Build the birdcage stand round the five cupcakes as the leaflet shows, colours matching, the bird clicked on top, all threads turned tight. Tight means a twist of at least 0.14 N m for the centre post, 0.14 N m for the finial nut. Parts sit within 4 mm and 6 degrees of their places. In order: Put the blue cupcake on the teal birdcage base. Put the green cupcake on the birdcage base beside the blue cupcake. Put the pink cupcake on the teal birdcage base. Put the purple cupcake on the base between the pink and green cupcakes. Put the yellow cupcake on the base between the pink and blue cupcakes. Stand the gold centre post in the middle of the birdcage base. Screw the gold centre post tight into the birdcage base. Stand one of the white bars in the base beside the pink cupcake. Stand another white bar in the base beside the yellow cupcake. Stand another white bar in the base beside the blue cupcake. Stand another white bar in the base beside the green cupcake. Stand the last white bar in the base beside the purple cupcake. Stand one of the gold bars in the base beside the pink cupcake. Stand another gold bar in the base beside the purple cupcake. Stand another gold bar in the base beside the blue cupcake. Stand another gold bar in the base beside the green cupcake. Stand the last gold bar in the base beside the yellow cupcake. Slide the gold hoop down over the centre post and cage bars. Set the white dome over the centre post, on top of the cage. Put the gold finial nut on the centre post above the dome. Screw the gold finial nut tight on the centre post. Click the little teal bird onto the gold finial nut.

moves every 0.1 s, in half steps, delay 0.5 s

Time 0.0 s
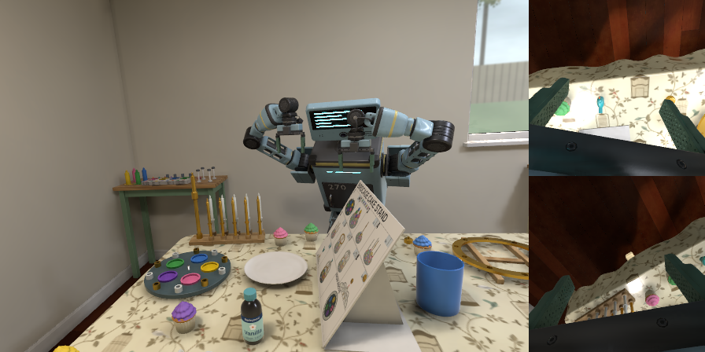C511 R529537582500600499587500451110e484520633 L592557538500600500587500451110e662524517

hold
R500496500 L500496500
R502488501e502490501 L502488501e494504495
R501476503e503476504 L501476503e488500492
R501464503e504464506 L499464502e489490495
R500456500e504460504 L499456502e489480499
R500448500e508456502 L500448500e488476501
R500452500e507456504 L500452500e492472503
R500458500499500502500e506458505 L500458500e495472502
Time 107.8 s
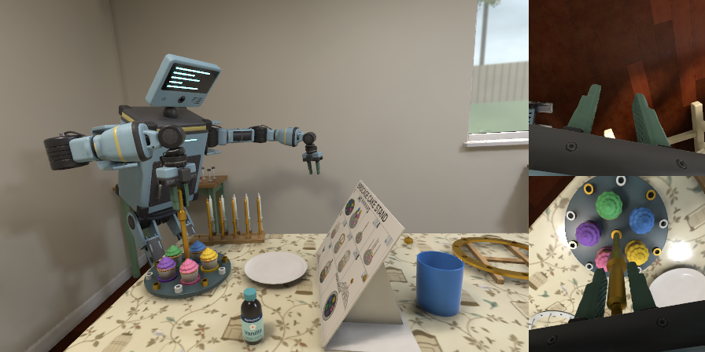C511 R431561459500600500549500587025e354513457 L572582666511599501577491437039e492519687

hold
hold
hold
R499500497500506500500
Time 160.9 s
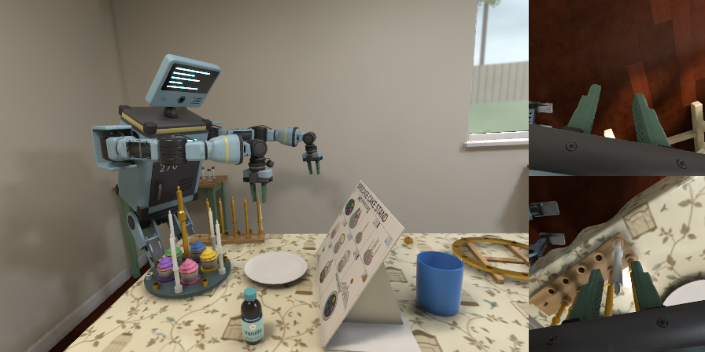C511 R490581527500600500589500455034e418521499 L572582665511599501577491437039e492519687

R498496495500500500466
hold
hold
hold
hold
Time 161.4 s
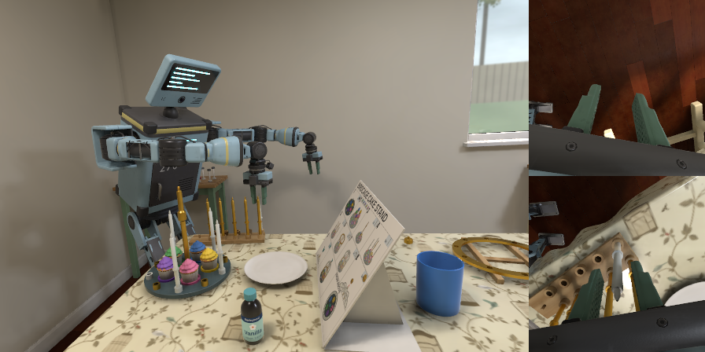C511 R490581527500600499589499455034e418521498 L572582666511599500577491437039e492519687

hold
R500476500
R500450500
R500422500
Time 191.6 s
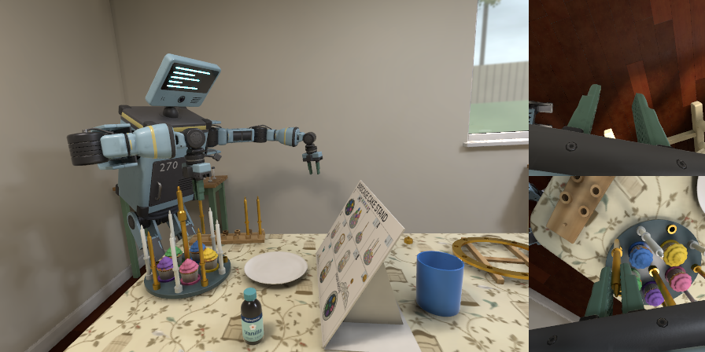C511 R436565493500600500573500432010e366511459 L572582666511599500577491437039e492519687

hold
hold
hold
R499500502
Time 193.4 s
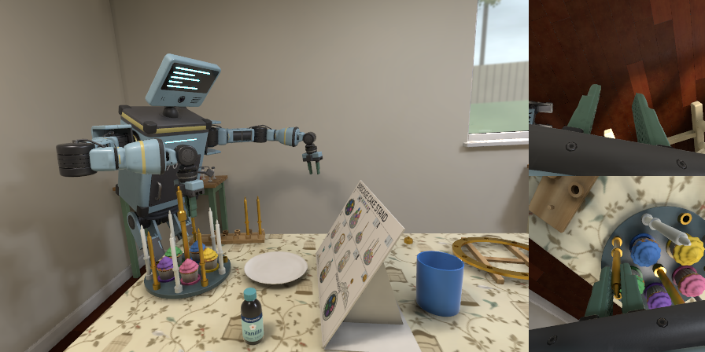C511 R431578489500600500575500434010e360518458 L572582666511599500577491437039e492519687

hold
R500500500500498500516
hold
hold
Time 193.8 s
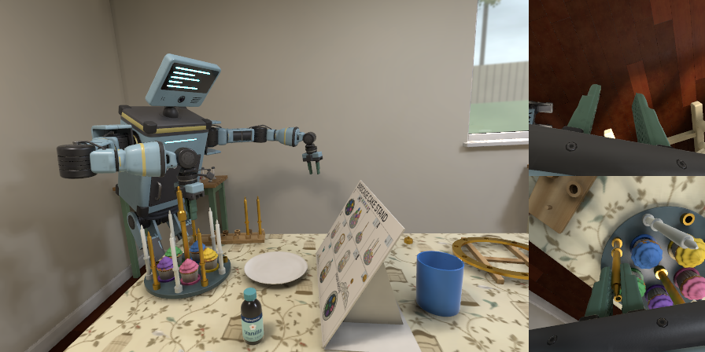C511 R431580489500600500575500434010e360519458 L572582666511599500577491437039e492519687

hold
hold
hold
hold
hold
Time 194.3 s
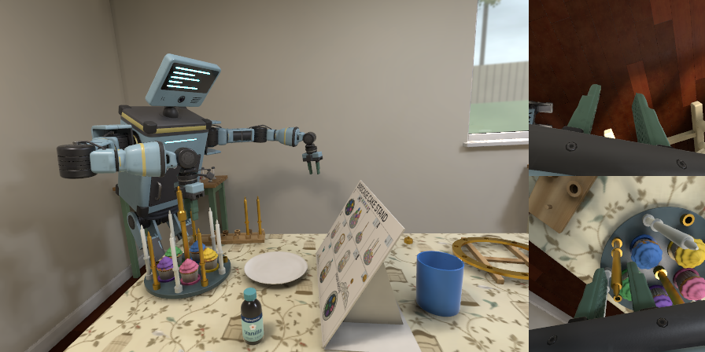C511 R431580489500600500576500435026e360519458 L572582666511599500577491437039e492519687

R500478500500502500500
R500450500e503470499
R502424501
R509414505500500500508
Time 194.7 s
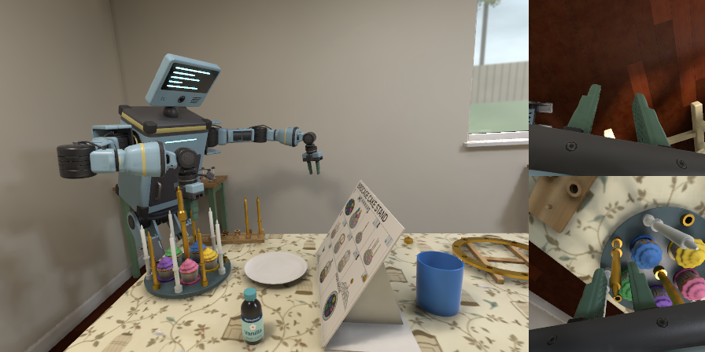C511 R431580489500600500576500435026e360519458 L572582666511599500577491437039e492519687

R532416516
R558436532
R578464544
R588490551
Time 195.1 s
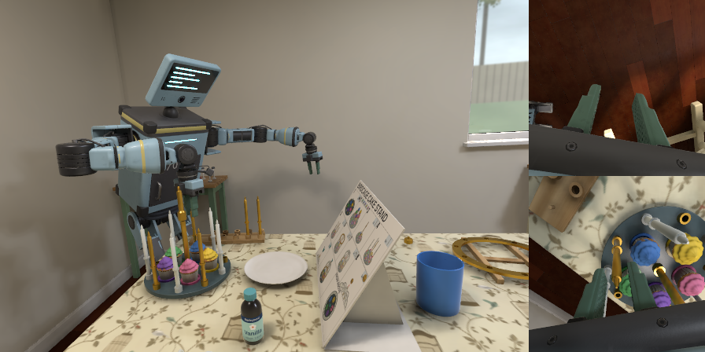C511 R431573489500600500575500434026e360514458 L571582665511599501577492437039e492519687

R594508554e599496543
R594516554502500501500e594498550
R591518551
R591524551
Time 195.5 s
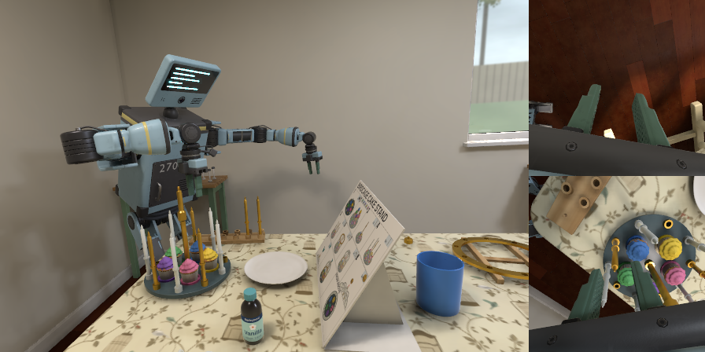C511 R437558493500600500575499434034e367509460 L571582665512599501577491437039e492519687

R585538550
R572554543
R545572525
R518580509
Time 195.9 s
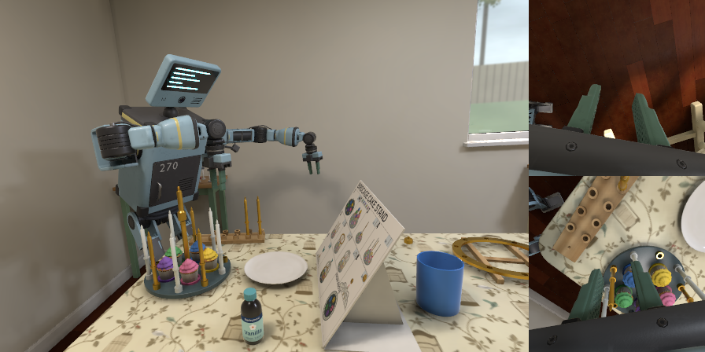C511 R457558504499600500575501434034e388508469 L572582666512599501577491437039e492519687

R503568499
R498550499
R500526500
hold
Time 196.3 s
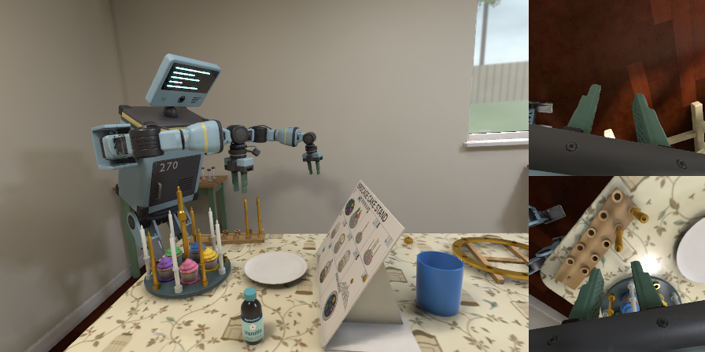C511 R476568515499600500575501434034e406514483 L572582666511599501577491437039e492519687

hold
hold
R498498499
R496498498500502500466
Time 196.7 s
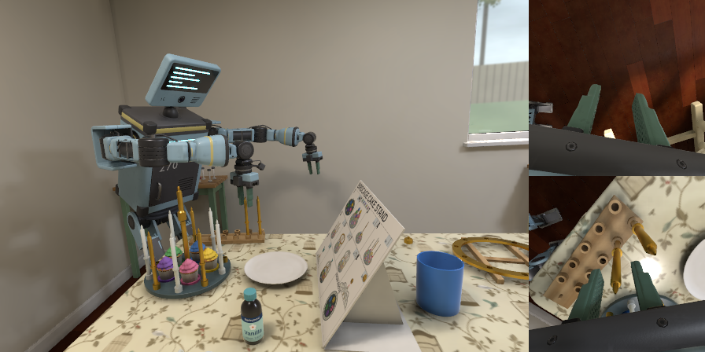C511 R477580516500600500575500434034e407519484 L572582665511599501577491437039e492519687

R496498498
R498498499500500500500
hold
R500500500
hold
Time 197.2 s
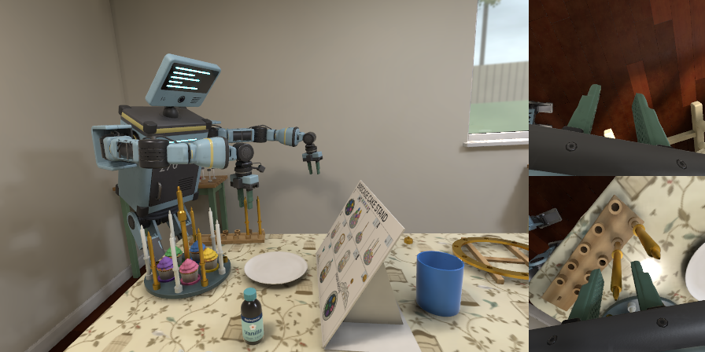C511 R477581516500600500575500434034e406520484 L572582666511599500577491437039e492519687

hold
hold
R500476500
R498448499500498500500
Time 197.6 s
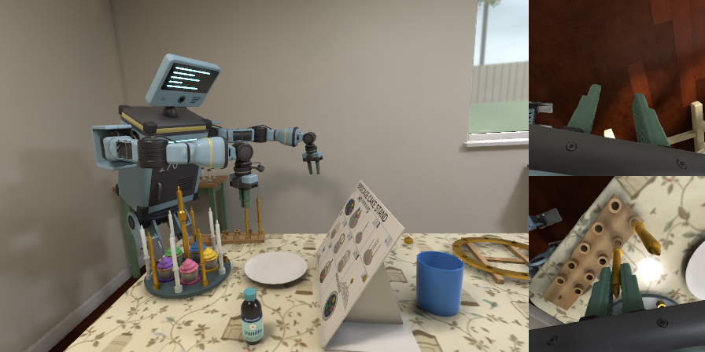C511 R476581515500600500575500434010e406520483 L572582666511599500577491437039e492519687

R484424496500496500500
R461416494500494500500
R435422487500490500500
R415436482502486501500
R403446480501484503500
R401448479499484502500e423468452
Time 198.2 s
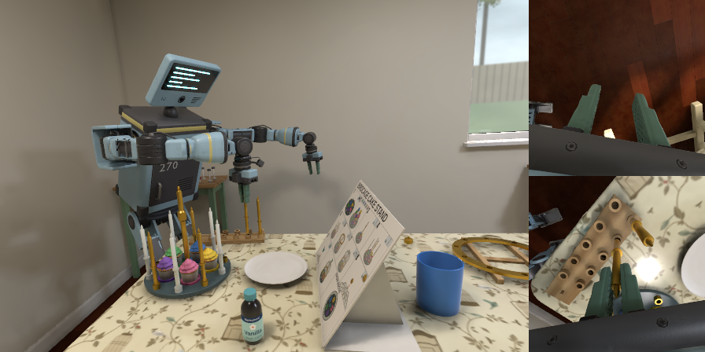C511 R475571515500600500576500435010e405515482 L572582666511599500577491437039e492519687

R403446475499482502500
R404446472500482500500
R407446462502484501500
R411448455501484503500
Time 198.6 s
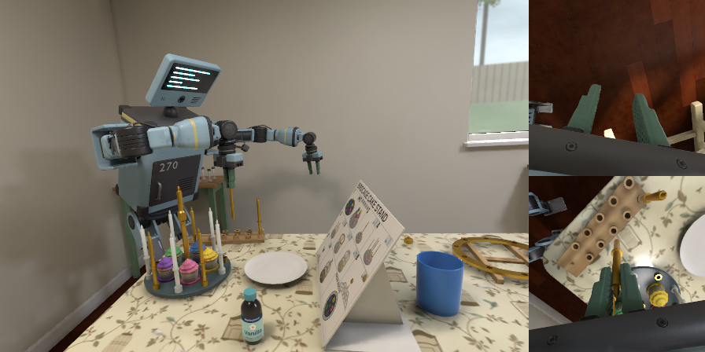C511 R459557512500600500581500442010e392508472 L572582665511599500577491437039e492519687

R418448445499482502500
R422446438499482502500
R430446431500484500500e408486487
R434452426500484500500e410482492
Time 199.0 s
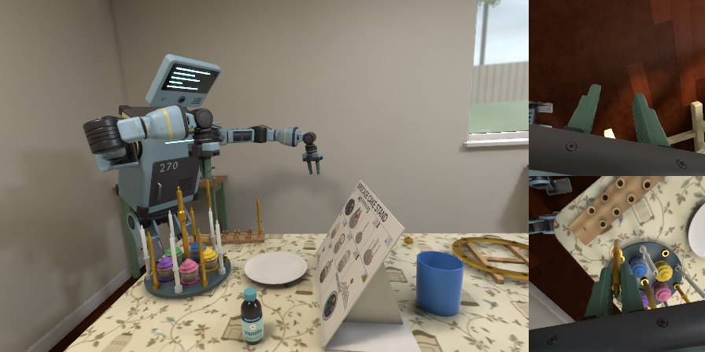C511 R441547507501600500587499451010e379503465 L572582666511599500577491437039e492519687

R436466418499482502500e412488500
R438488415499480502500e415506500
R448528426500482500500e427528499
R458564441500486500500e433536500
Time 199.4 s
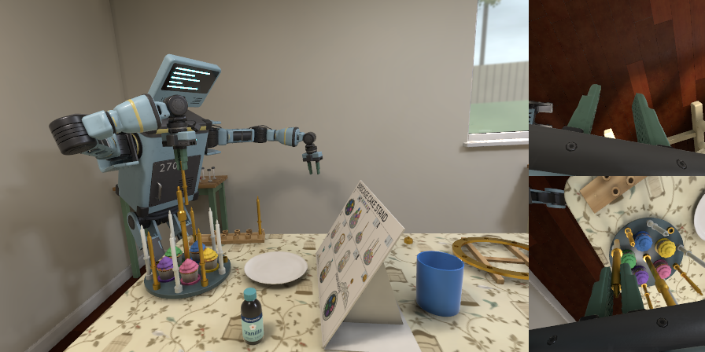C511 R421534493500600500593500464010e355500459 L572582666511599500577491437039e492519687

R470594458
R481606475
R489610486
R493608492
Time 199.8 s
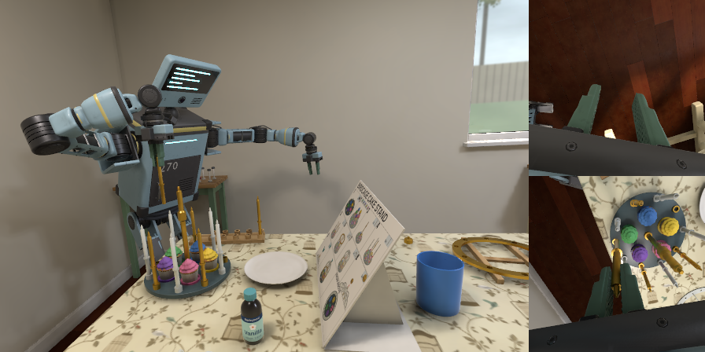C511 R410530477500600500597500476010e340499458 L572582666511599501577492437039e492519687

R496598496
R498584499
R499562502
R499540502
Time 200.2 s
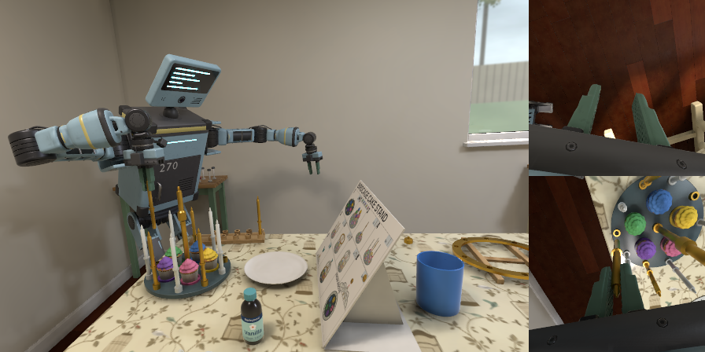C511 R404553469500600500598500480010e328510459 L572582666511599500577491437039e492519687

R500520500
hold
hold
hold
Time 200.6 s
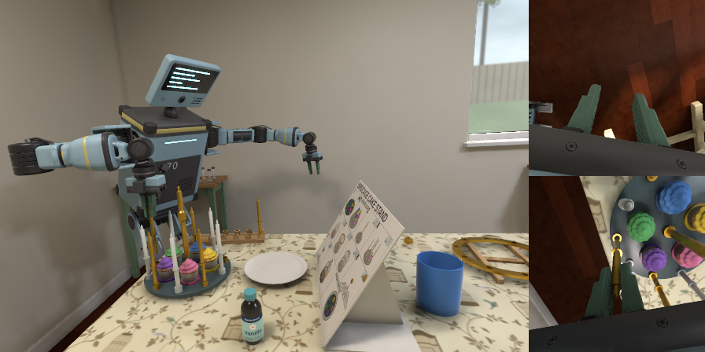C511 R403572468500600500598500480010e326516459 L572582665511599500577491437039e492519687

hold
R501500498
R501502498
R500504500
R500506500
R500506500
R500508500
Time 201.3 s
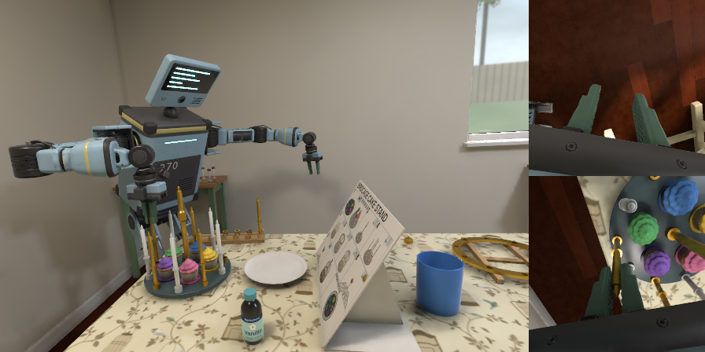C511 R403575468500600500598500480010e326517459 L572582666511599500577491437039e492519687

R500510500
R500512500
R500510500
R500510500
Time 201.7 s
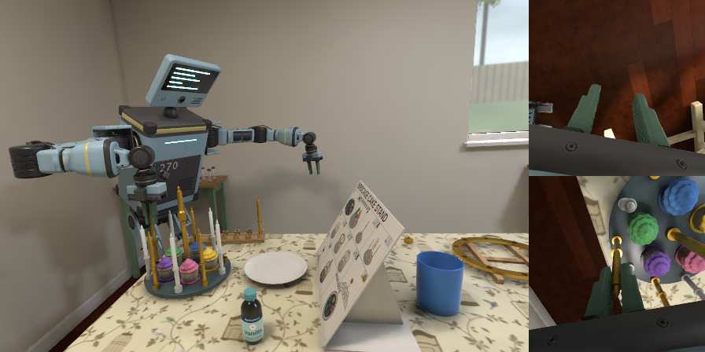C511 R403575468500600500598500480010e326517459 L572582666511599500577491437039e492519687

R500512500
R499512502
R499508502
hold
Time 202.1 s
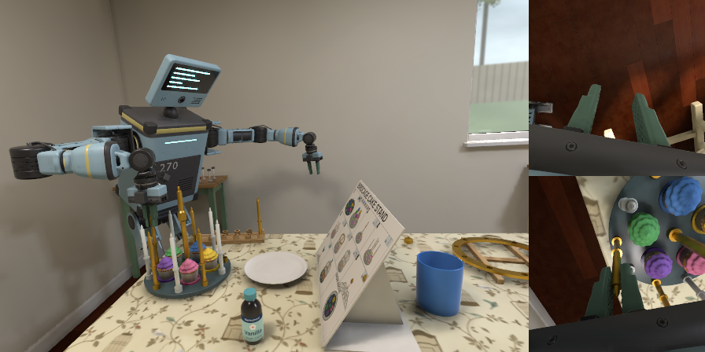C511 R403577468500600500598500480010e326518459 L572582666511599500577491437039e492519687

hold
R500500500500500500516
hold
hold
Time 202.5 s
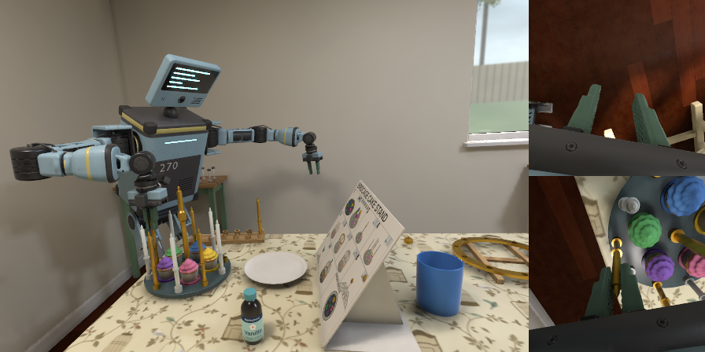C511 R403580468500600500598500480010e326519459 L572582666511599500577491437039e492519687

hold
hold
hold
R500476500
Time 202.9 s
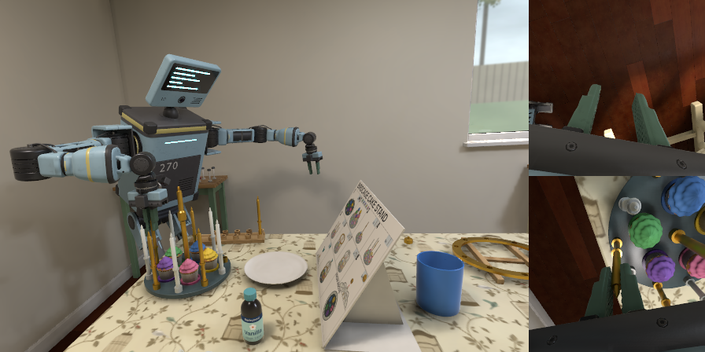C511 R403580468500600500598500480013e326519459 L572582666511599500577491437039e492519687

R500450500
R502424501
R505410507502500501508
R515416532
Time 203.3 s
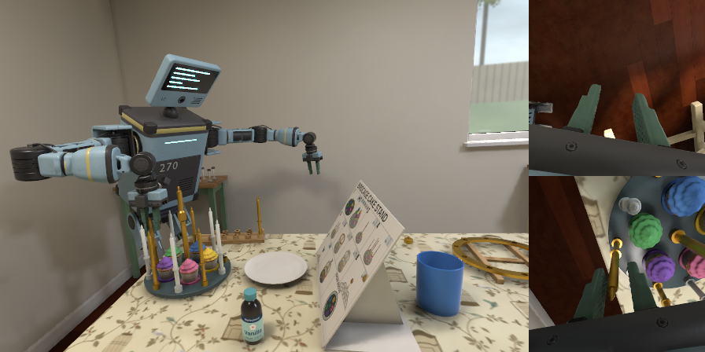C511 R403580468500600500598500480026e326519459 L572582666511599500577491437039e492519687

R527432561e542470492
R537458582
R543484591
R544504599
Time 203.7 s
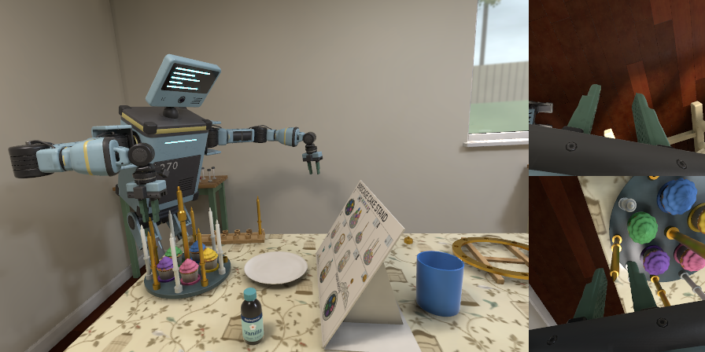C511 R403568468500600500598500480027e327515459 L572582666511599500577491437039e492519687

R544510599501500498500e589492500
R544512599e595488508
R544510599
R547510598
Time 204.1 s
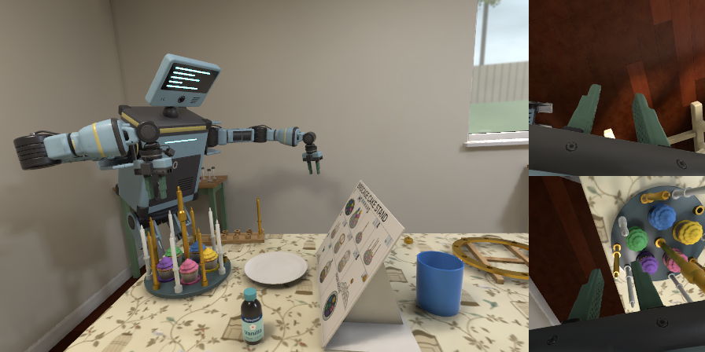C511 R408556480500600500598500480034e335511457 L572582666512599500577491437039e492519687

R545514597
R544510594
R539508587
R532508570e572496534
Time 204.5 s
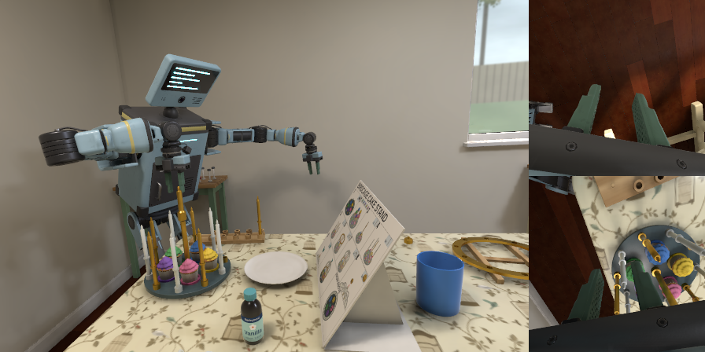C511 R418557501500600500598500480034e354509457 L572582665511599501577491437039e492519687

R524506550e551494528
R513502527
R504500509
hold
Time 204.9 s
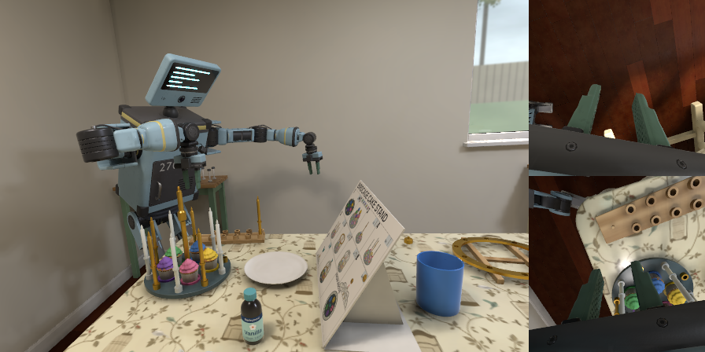C511 R428560522500600500598500480034e377509463 L572582665511599501577491437039e492519687

hold
hold
B501501499
B502504496
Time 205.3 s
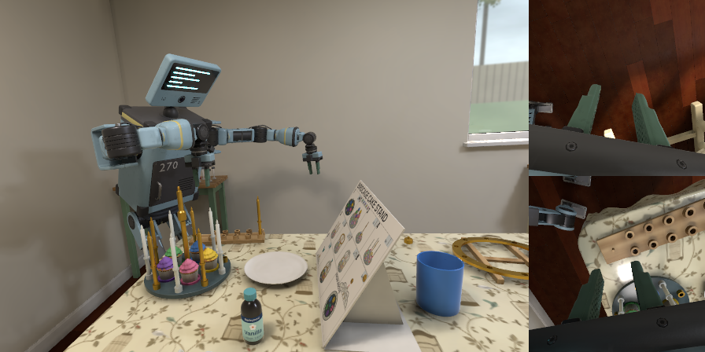C511 R433561534500600500598500480034e389508469 L572582666512599500577491437039e492519687

B503507493
B503509490
B505512488
B506514485
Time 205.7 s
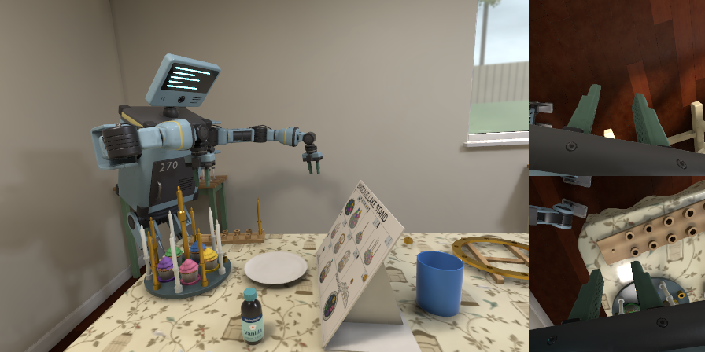C511 R433561534500600500598500480034e389508469 L572582666511599500577491437039e492519687

B507517483
B508519480
B510522478
B511523476
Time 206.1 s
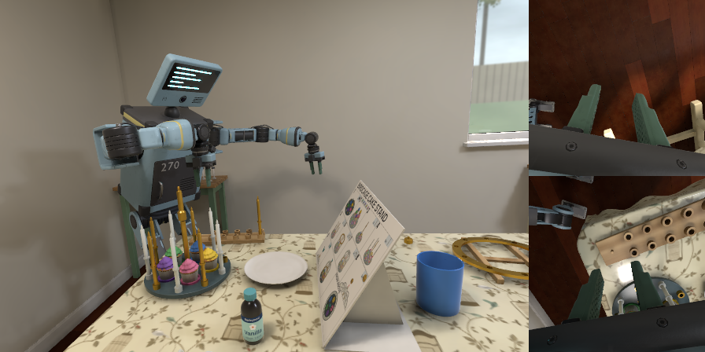C511 R434561534500600500598500478034e389508470 L575582663511599500576491436039e496519686

B512525473
B512528471
B513530469
B514531468
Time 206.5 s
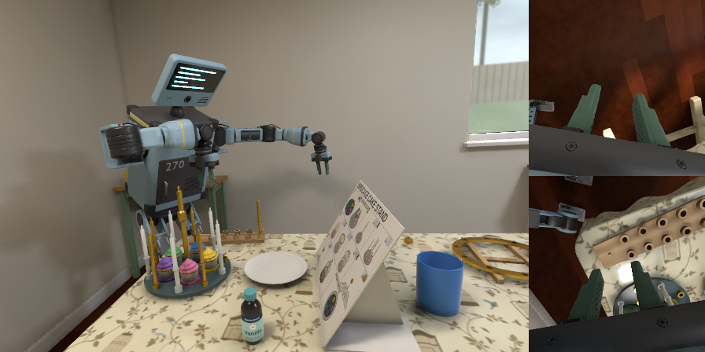C511 R438561534500600500596500472034e389508474 L586582655512599500572491431039e511519682

B515532466
B516534464
B516536463
B517537461
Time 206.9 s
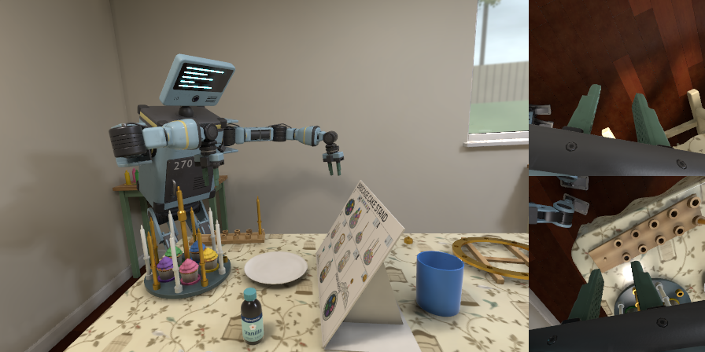C511 R444561535500600500594500465034e390508479 L602582643511599499566491426039e529519676

B517538460
B518538460
B518539459
B518539459
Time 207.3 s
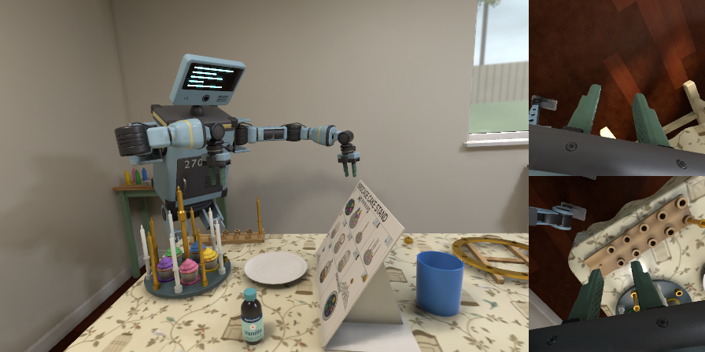C511 R451561535500600500589500455034e392508485 L619582626511599498558491419039e551519666

B518540458
B519540458
B519540458
B518539459
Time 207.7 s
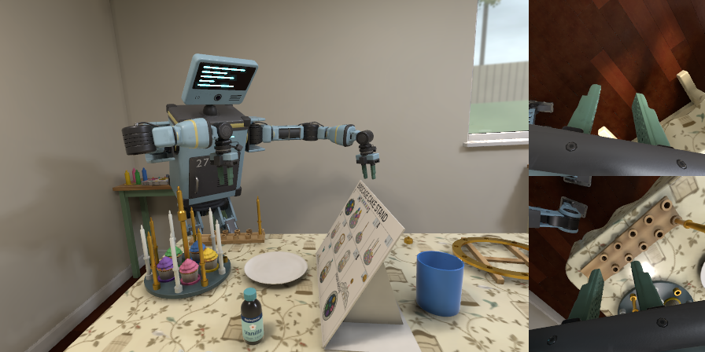C511 R459561534500600500583500445034e395508491 L637582604511599496548491413039e574519652

B518538460
B518538460
B517538460
B516537461
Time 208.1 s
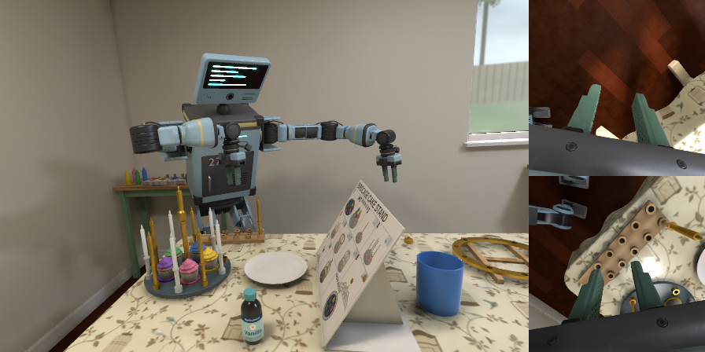C511 R466561532500600500577500436034e397508496 L651582582510599495538491408039e591519639

B516535463
B516534464
B515533466
B515532467
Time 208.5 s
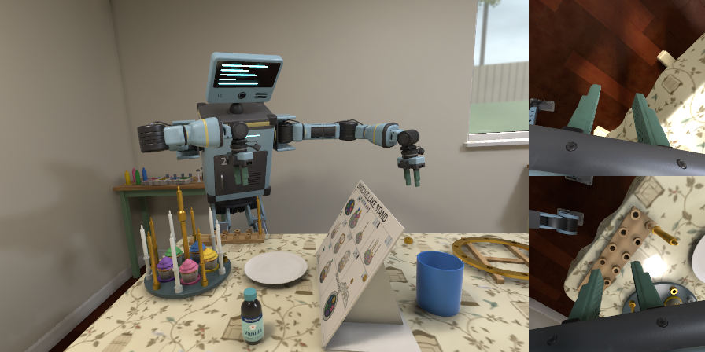C511 R475561528500600500567500426034e402508503 L665582553510599494525491404039e616519615

B514530469
B512528471
B511525473
B511524475
